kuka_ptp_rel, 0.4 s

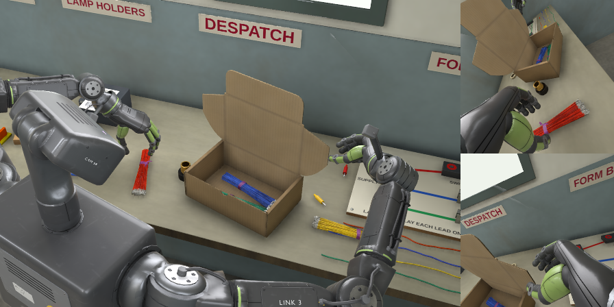R joints 66 46 -46 69 106 -54 23, 641 -217 211, -1 84 -54, 100 2 3, 30, tips 15 24 124, 21 69 125, 4 69 125, -13 70 121, -28 72 110. L joints 101 68 -110 97 115 -47 -38, 488 289 81, 0 -1 -100, -56 83 -1, 50, tips 15 -14 124, 21 -79 125, 4 -79 125, -12 -80 122, -28 -82 110. Torso joints 353. Base. Camera -381 -629 1114, 62 44 -64, 57 -82 0

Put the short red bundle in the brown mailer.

R: GRIP(30.0)
L: PTP_REL {A1 -1.70, A2 -0.41, A3 0.06, A4 -0.76, A5 0.02, A6 1.26, A7 -1.65}
